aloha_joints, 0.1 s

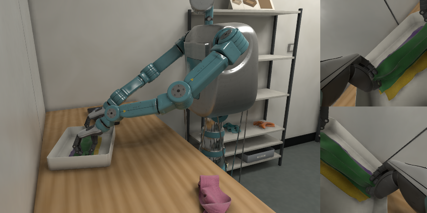R joints 57 6 -75 51 7 -53 76, 638 -80 47, 18 -2 -98, 97 -14 18, 20, tips 15 29 124, 21 65 125, 4 64 125. L joints 52 10 -47 44 18 -34 27, 672 149 45, 18 -3 -98, -97 13 -18, 21, tips 15 -29 124, 21 -64 125, 4 -65 125. Torso joints 367. Base. Camera 585 1168 532, -23 -93 -29, -97 24 -2
[0.901, 0.170, -0.822, 0.768, 0.321, -0.587, 0.479, 0.21, 0.015, -0.029, 0.124, 0.021, -0.064, 0.125, 0.004, -0.065, 0.125, 1.002, 0.107, -1.301, 0.895, 0.116, -0.920, 1.318, 0.21, 0.015, 0.029, 0.124, 0.021, 0.065, 0.125, 0.004, 0.064, 0.125, 0.367, 0.000, 0.000, 0.000]

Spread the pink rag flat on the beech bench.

[0.936, 0.150, -0.828, 0.713, 0.386, -0.613, 0.426, 0.27, 0.015, -0.026, 0.124, 0.021, -0.067, 0.125, 0.004, -0.068, 0.125, 1.020, 0.091, -1.287, 0.852, 0.186, -0.915, 1.255, 0.28, 0.015, 0.025, 0.124, 0.021, 0.067, 0.125, 0.004, 0.068, 0.125, 0.367, 0.000, 0.000, 0.000]
